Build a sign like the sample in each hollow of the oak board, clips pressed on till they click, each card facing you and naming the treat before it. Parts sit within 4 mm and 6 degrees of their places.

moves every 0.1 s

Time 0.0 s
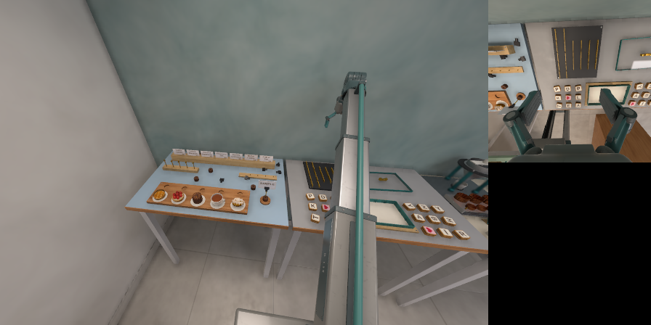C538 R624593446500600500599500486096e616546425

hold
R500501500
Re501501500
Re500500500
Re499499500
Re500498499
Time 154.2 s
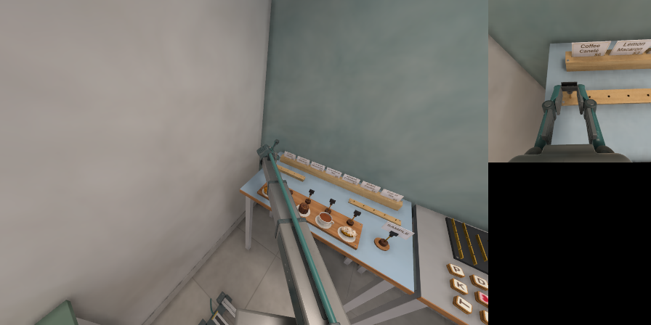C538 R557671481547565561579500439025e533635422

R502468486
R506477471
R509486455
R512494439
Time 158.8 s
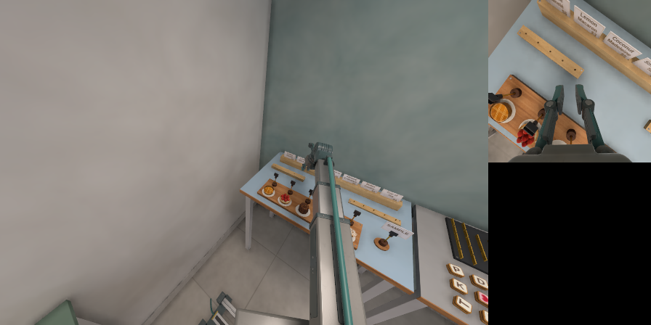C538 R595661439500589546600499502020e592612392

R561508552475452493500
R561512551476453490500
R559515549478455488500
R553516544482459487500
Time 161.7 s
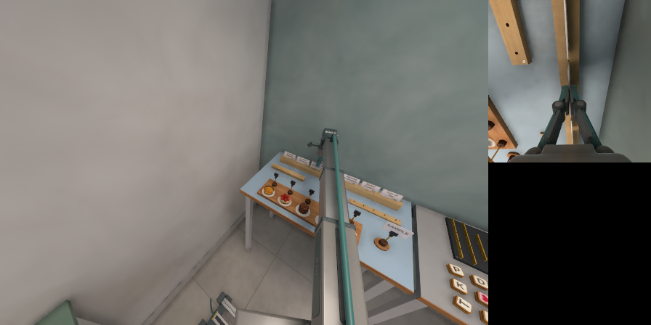C538 R628674466500600500561500579000e620619443

R501452494
R502439485
R503437470
R505445452
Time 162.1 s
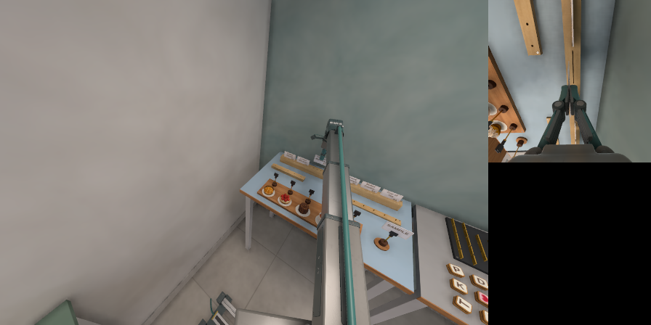C538 R628657461500600500561500579000e620605440

R507463434
R509480421
R510493413
R510501410
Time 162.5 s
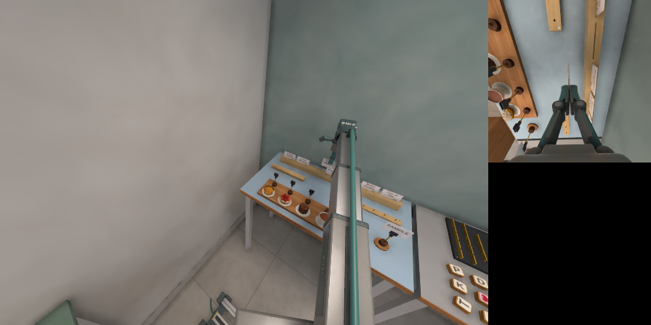C538 R631650438500600500561500579000e621597418

R510504409
R509506410
R509506410
R510506409
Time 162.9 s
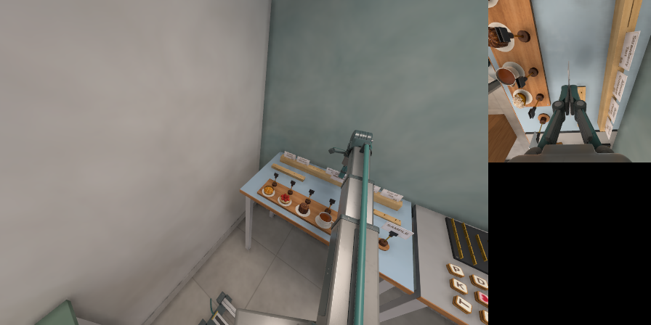C538 R634651410500600500561500579000e623599391

R510506409
R510506410
R509506414
R508505423
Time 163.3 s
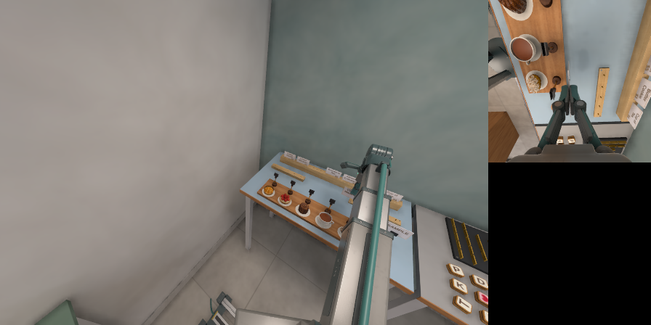C538 R637653385499600500561500579000e624601364

R506504439
R504503457
R503501476
R501501489
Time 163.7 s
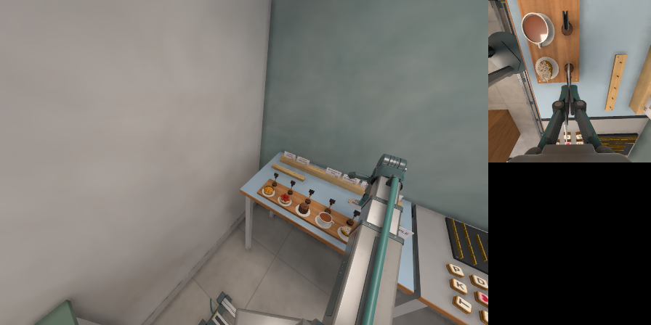C538 R639654368500600500561500579000e625602349

hold
R500500499
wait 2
R501505500
R502509500
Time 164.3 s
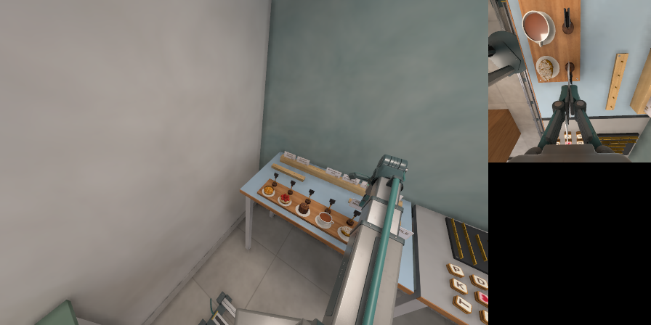C538 R639655368500600500561500579000e625602348

R502514499
R501516499
R500516500
R500515500
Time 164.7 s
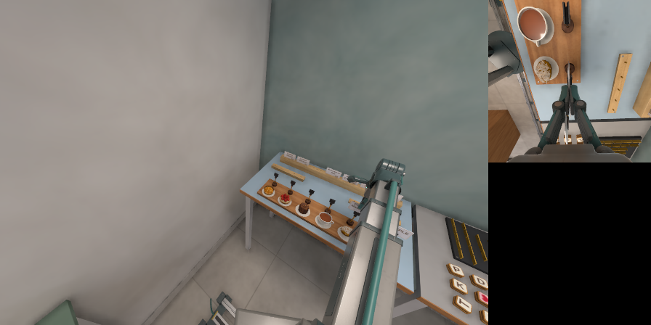C538 R640659368500600500561500579000e625606348

R500510500
R500506500
hold
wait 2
R500500500500500500510
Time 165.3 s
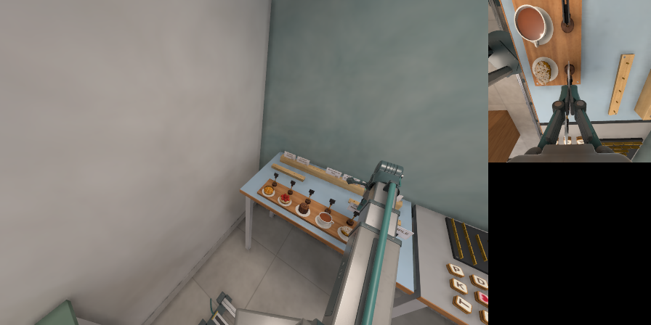C538 R640661368500600500561500579000e625608348

R500500500500500500508
hold
hold
R500499500
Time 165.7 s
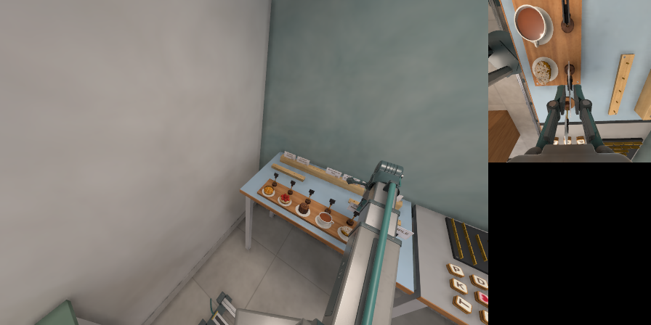C538 R640661368500600500561500579014e625608348

R500491500
R501483500
R504477502
R509478504500500500506
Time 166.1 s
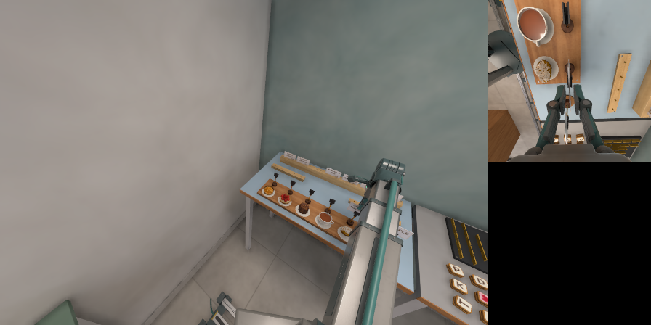C538 R640658368500600500561500579014e625605348

R521487510
R535497517
R551506526
R564512532
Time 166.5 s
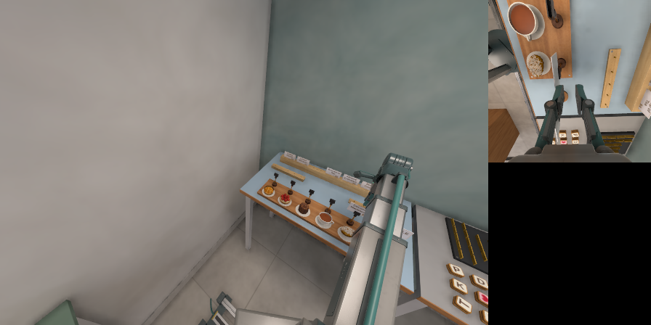C538 R649655372500600500561500579020e634602353

R572515536
R575516537
R576516538
R576516538
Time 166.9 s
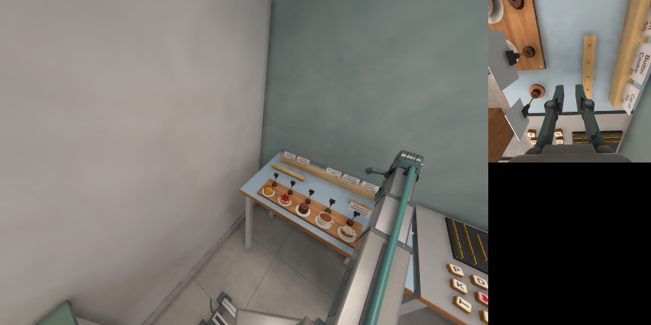C538 R671660384499600500561501579020e655606365

R577516538
R576516537
R573516536
R567514533
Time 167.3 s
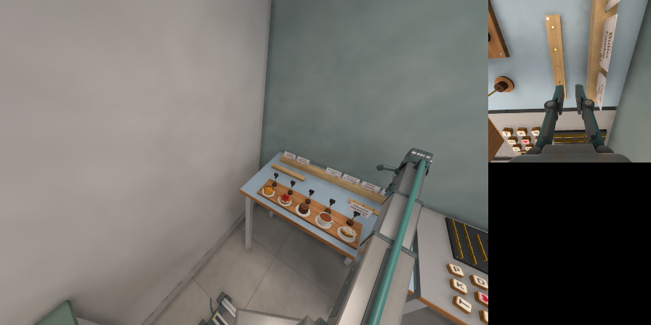C538 R694665395499600500561501579020e677610378

R554511526
R540509520
R523505512
hold
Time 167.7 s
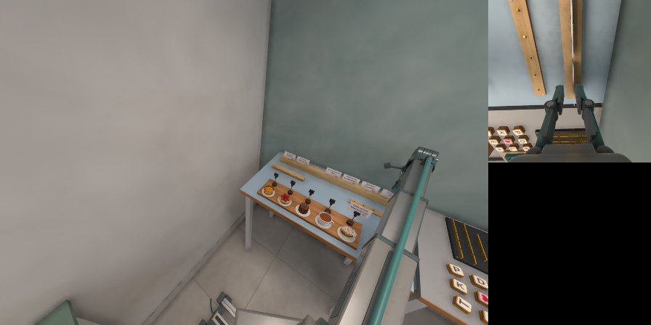C538 R709668403499600500561501579020e691613386

hold
R501500500
hold
hold
R501508499
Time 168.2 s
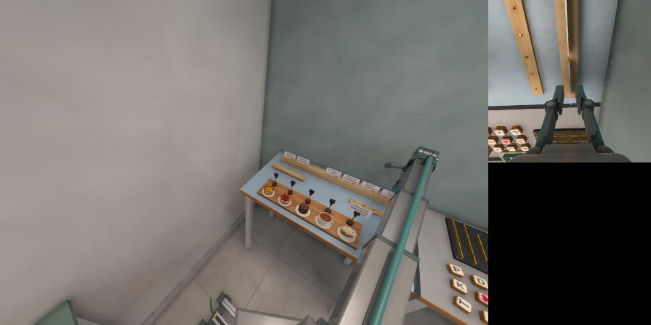C538 R710668403500600500561500579020e692613386

R502516499
R502523499
R502524500
R501518500
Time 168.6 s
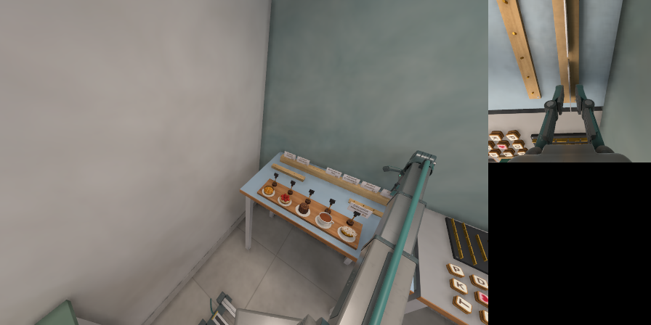C538 R710674403500600500561500579020e693618386

R500511500500500500480
R500504500
hold
hold
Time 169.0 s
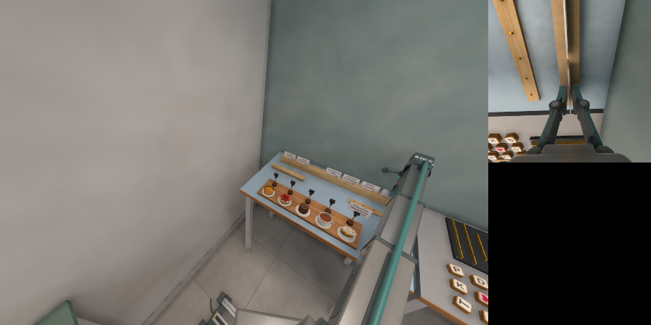C538 R711676403500600500561500579002e693620386

hold
hold
hold
hold
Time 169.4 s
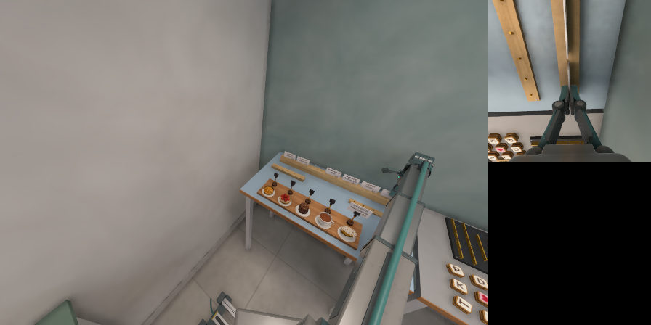C538 R711676403500600500561500579000e693620386

R500498500
R500491500
R500480500
R499463500
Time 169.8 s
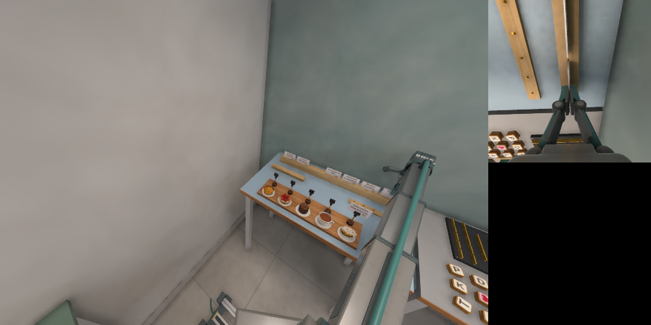C538 R710673403500600500561500579000e693618386

R496449499
R486444497
R473445495
R455454492
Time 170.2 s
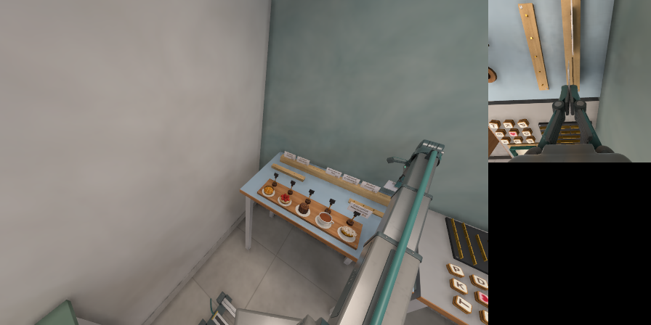C538 R706656402500600500561500579000e690604385

R440461489
R428469487
R422474485
R420479485
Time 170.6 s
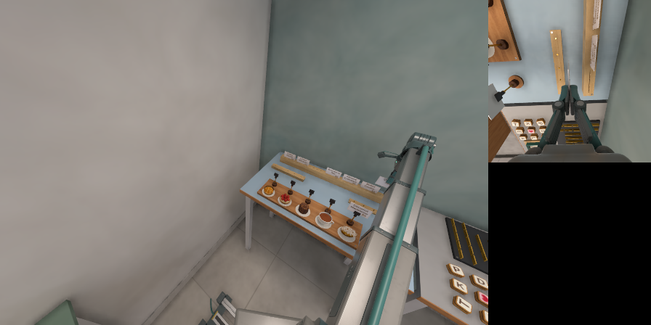C538 R684646398500600500561500579000e671595380

R419482485
R419487485
R418489485
R417494484
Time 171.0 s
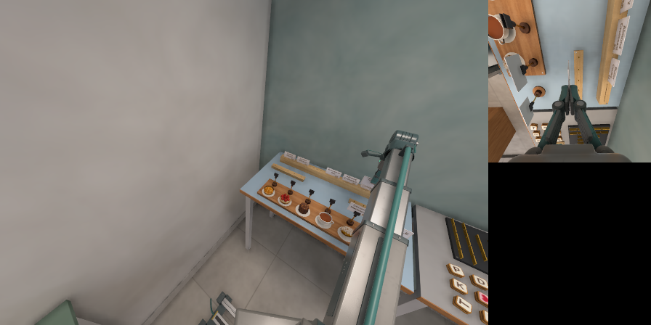C538 R659642393500600500561500579000e648591375

R418497485
R422501485
R428503486
R441504489
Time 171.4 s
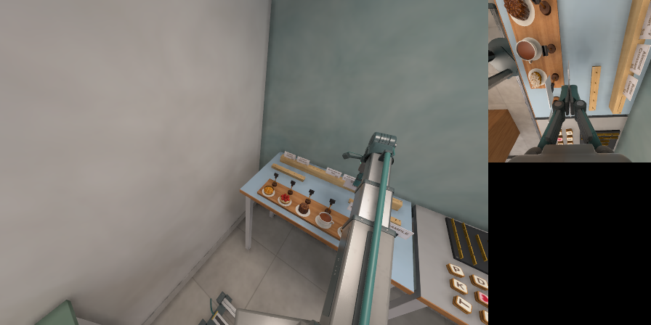C538 R635642389500600500561500579000e625591369

R455504492
R466505494
R472507495
R472516495
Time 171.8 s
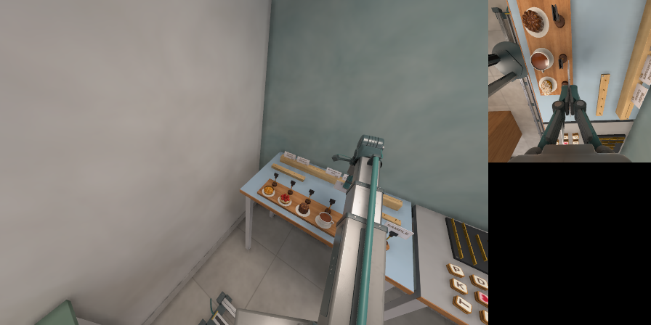C538 R624644386500600500562500579000e613593365

R472525495
R478531496
R486529497
R494520499
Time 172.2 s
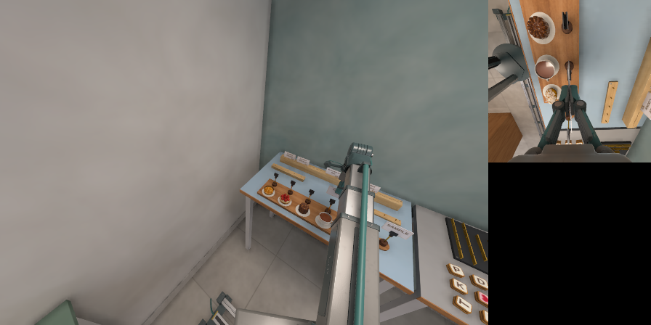C538 R617652385500600500561500579000e607600363

R498511499
hold
hold
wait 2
R500505501
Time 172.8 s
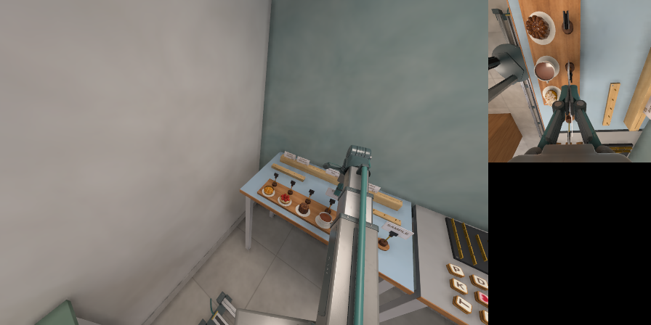C538 R617654385500600500561500579000e606602363

R500509502
R500512502
R500513501
R499513500
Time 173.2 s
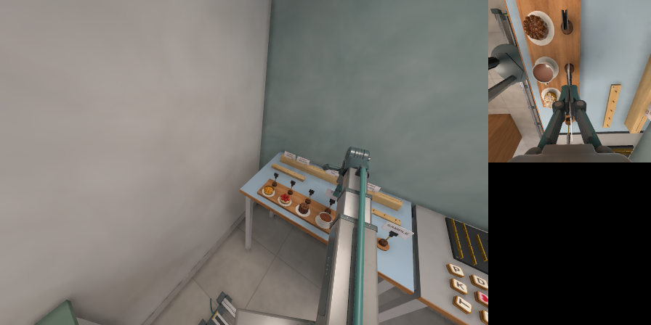C538 R617656385500600500561500579000e606604364

R499512500
R499511500
R499510500
R500508499
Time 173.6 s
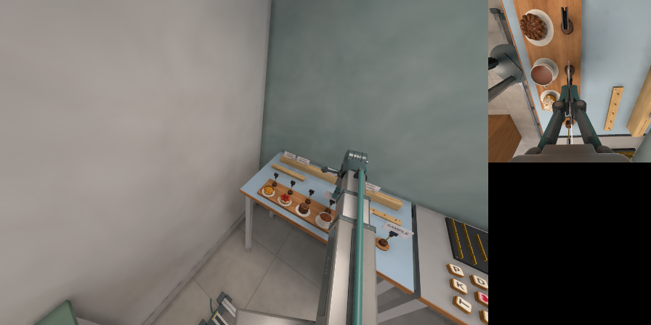C538 R617661385500600500561500579000e606608363

hold
hold
R501502499
R502502499
